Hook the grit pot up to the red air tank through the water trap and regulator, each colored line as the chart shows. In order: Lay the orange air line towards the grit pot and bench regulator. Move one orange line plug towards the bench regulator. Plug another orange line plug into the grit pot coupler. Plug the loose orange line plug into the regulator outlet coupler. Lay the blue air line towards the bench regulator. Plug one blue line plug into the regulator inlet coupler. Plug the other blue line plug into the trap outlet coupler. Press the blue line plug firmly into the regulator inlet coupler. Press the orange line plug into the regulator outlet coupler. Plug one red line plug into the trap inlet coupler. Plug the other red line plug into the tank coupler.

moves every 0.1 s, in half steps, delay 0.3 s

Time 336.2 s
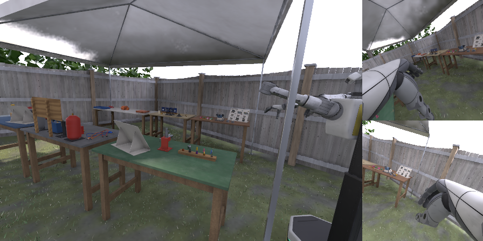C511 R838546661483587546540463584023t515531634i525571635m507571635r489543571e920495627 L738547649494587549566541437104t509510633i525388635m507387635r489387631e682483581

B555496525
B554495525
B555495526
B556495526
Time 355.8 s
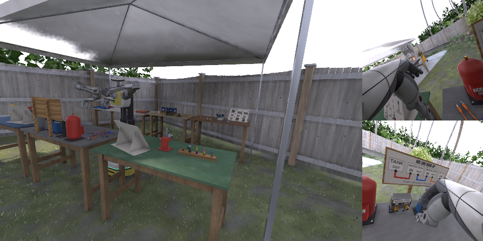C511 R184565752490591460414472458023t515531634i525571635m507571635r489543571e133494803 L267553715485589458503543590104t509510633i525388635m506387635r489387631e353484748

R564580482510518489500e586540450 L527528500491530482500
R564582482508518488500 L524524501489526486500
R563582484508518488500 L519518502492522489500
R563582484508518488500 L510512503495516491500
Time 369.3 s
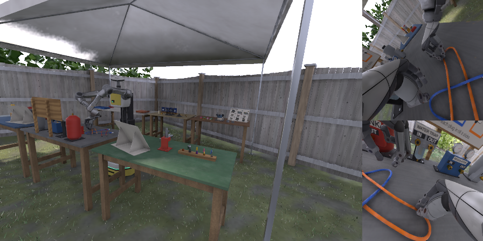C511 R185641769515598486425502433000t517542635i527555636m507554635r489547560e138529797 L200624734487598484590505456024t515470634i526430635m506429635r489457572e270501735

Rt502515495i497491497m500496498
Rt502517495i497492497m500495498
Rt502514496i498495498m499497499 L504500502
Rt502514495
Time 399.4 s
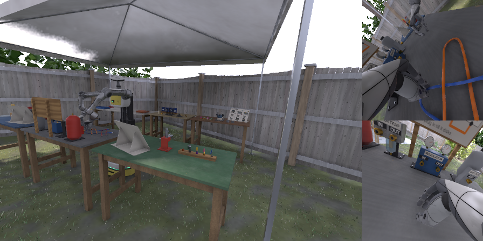C511 R137633791517598488438501421020t515531634i527566635m507568635r489543571e101529872 L198634731490598482593503464001t516462636i527445636m506445636r489453560e268511735

R596486462496518498500e527560413 Lt503473490
R598492463496518498500t500501500i500499500e535556399 Lt503473490
R599498461498518499500t500501500e546560396 Lt503473490
R595500459498518499500t500502500i499499500 Lt503473490
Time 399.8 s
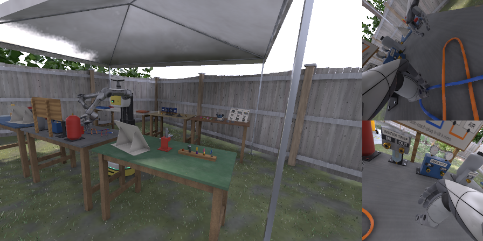C511 R156627782518597484428502430026t515529634i526572635m507571635r489543572e104538860 L198634731490598482593503464001t516462636i527445636m506445636r489453560e268511735

R589500463498516499500t500501500 Lt503473490
R577500470498514499500 Lt503473490
R557498479498510499500 Lt503473490
R538498485498508499500 Lt503473490
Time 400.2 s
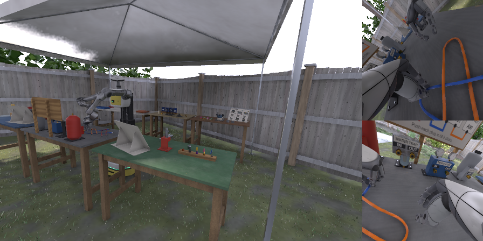C511 R176627774517596480419502441024t515530634i526571635m507571635r489543572e113551839 L198634731490598483593503464001t516462636i527445636m506445636r489453560e268511735

R521498493 Lt503473490
R510500498 Lt503473490
R504500500 Lt503473490
Lt503473490
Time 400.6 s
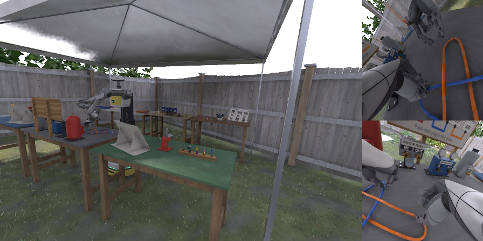C511 R187627769516596478415502447024t515531634i525571635m507571635r489543572e123559828 L198634731490598482593503464001t516462636i527445636m506445636r489453560e268510735

Lt503473490
Lt503473490
Lt503473490
Lt503473490
Lt503473490
Lt503473490
R501498503 Lt503473490
Lt503473490
Lt503473490
Lt503473490
R502502501 Lt503473490
R504518495500498500500 Lt503473490
R507536490500496500500 Lt503473490
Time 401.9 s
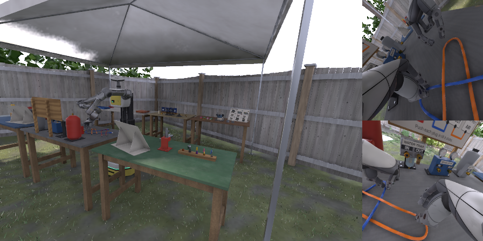C511 R187627769516596478415502447024t515531634i525571635m507571635r489543572e124560827 L198634731490598482593503464001t516462636i527445636m506445636r489453560e268510735

R509548486500494500500 Lt503473490
R511552487 Lt503473490
R509544491498498499500 Lt503473490
R507530495e511506490 Lt503473490
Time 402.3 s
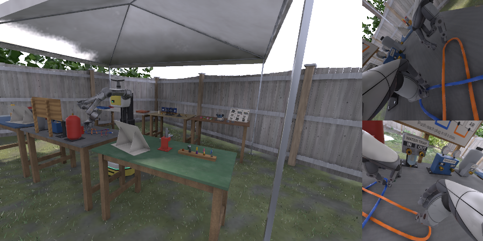C511 R188632767517596478416502445024t515531634i525571635m507571635r489543572e125562827 L198634731490598482593503464001t516462636i527445636m506445636r489453560e268510735

R504514500e507496486 Lt503473490
Lt503473490
Lt503473490
Lt503473490
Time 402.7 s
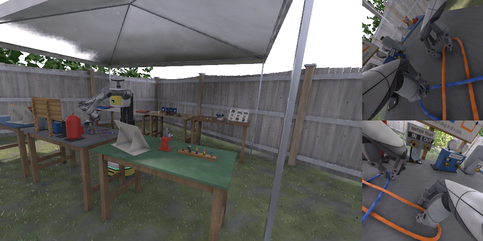C511 R190641765517596478417502444024t515531634i525571635m507570635r489543572e128565826 L198634731490598482593503464001t516462636i527445636m506445636r489453560e268510735

Rt500501500i500499500m500499501 Lt503473490
Rt501504500i500495500m500496500 Lt503473490
Lt503473490
Rt501504500i500495500m500495500 Lt503473490
R502500501t501504500i500495500m500496500 Lt503473490
Ri500495500m500496500 Lt503473490
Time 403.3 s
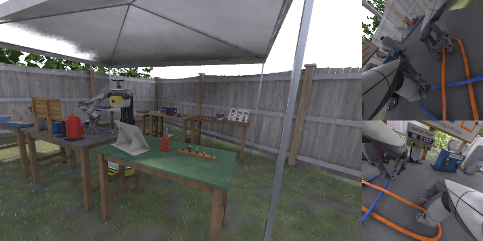C511 R190641765517596478417502444019t516533634i525568635m507568635r489543572e128565825 L198634731490598482593503464001t516462636i527445636m506445636r489453560e268511735

Rt501503500i500495500m500496500 Lt503473490
Rt501503501i500495500m500496501 Lt503473490
Rt501503501i500495500m500496501 Lt503473490
Rt501504500i500495500m500496501 Lt503473490
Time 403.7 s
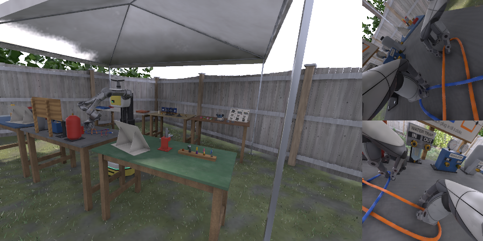C511 R190641765517596478417502444009t516537634i525562635m507563635r489543572e128565825 L198634731490598483593503464001t516462636i527445636m506445636r489453560e268511735

Rt501506500i500496500m500495500 Lt503473490
Rt501507500i500494499m500494500 Lt503473490
Rt501506499m500494499 Lt503473490
Ri499496499m499498499 Lt503473490
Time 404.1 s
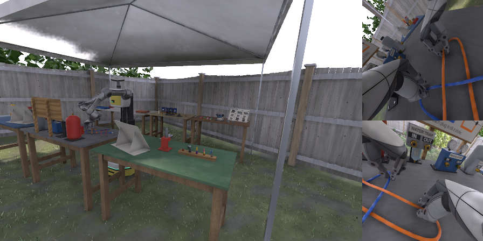C511 R189641765517596478417502444001t517540635i526556636m507559636r489543572e128565825 L198634731490598482593503464001t516462636i527445636m506445636r489453560e268511735

Rt502515496i497493498m499494497r500500499 Lt503473490
Rt503523492i497490496m499490495r500500497 L502494501504500497500t503473490
R503500504t503527490i496488495m499488494 L500490500508500497500t503473490
R499490506t503526490r500500497 L500488500511500496500t503473490
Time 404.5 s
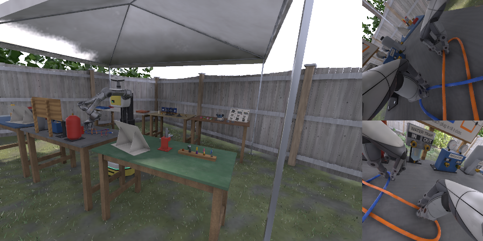C511 R189641765517596478417502444000t517540636i526555636m507558636r489543572e128565825 L198634731490598482593503464001t516462636i527445636m506445636r489453560e268511735

R494476508500498500500t503526490r500500497 L503490499511500496500t503473490
R486464511502496501500t503522492i497489496m498489495r500500497 L500488500511500496500t503473490
R480462515502492501500t502516495i498492497m499492497r500500497 L500488500511500496500t503473490
R474464516501490503500t502514495m499493497r500500497 L502488501510500494500t503473490
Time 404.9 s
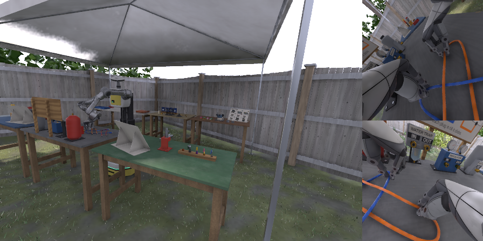C511 R189640766517596478417502444000t517542636i526555636m508558636r489543568e127564825 L198633731492599488593503464001t516462636i527445636m506445636r489453560e264508737

R473470518501490503500t502515495r500501497 L502488501510500494500t503473490
R480476515502492501500t502516495i498493498r500501497 L501488498509500495500t503473490
R489484508t502516495 L502492501508502497500t503473490
R497492505500498500500t502516495r500501498 L503496499t503473490
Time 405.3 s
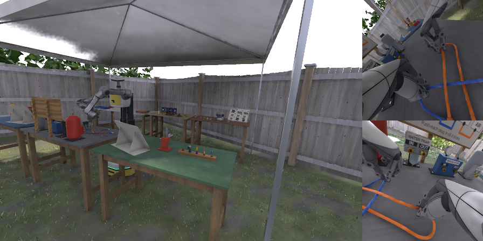C511 R184632768517596480421501439000t517540636i526554636m507557636r490543564e122557828 L198631731496600496593502464001t516462636i527445636m506445636r489453560e259506739

R501496503500498500500t502515496 Lt503473490
R501496503t502515496r499502499 Lt503473490
Rt502515496 Lt503473490
Rt502515495 Lt503473490
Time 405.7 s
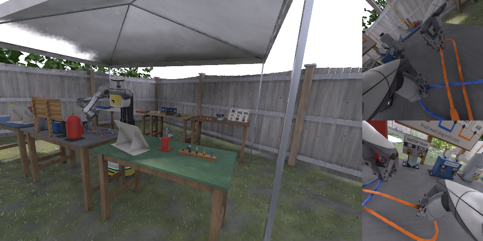C511 R182630770518597481423502436000t517541636i526555636m507557636r489545561e118553830 L198630731498600501593502464001t516462636i527445636m506445636r489453560e257505741

Rt502515495 Lt503473490
Rt502515495 Lt503473490
Rt502515496 Lt503473490
R499498502t502515496 Lt503473490
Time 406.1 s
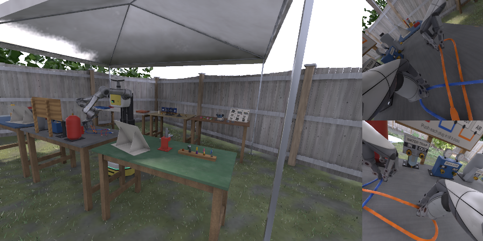C511 R181629770518597481423502436000t517542636i526555636m507558636r489547560e118552831 L198630731498600501593502464001t516462636i527445636m506445636r489453560e257505741

R485498508502498501500t502515496 Lt503473490
R470496517502494501500t502515495 Lt503473490
R456494523501492503500t502515495 Lt503473490
R447492528501492503500t502514495 Lt503473490
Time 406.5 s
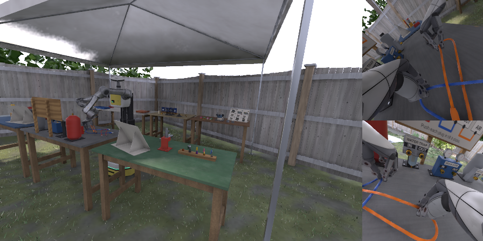C511 R181629771518597481423502436000t517542636i526555636m507558636r489547560e117552831 L198630731498600501593502464001t516462636i527445636m506445636r489453560e257505741

R447492528502490501500t502517494i497491497m499492496 Lt503473490
R447492528502490501500t502519494i497490497m499491496 Lt503473490
R445492527502492501500t503521493i497490496m499490495 Lt503473490
R447492528502492501500t503523492i497489496m499489495 Lt503473490
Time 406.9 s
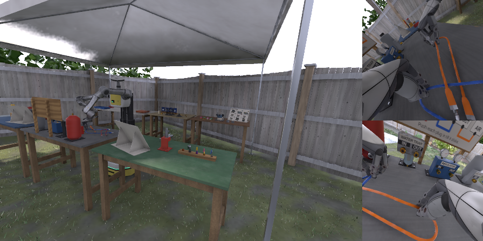C511 R170628775518597484427502432000t517541636i526555636m507558636r489547560e111546839 L198630731498600501593502464001t516462636i527445636m506445636r489453560e257505741

R447494528501490503500t503524490i496488495m499488494 Lt503473490
R445496527501490503500t503525490i496487495 Lt503473490
R445500527502492501500t503525490 Lt503473490
R447506528502492501500t503525490 Lt503473490
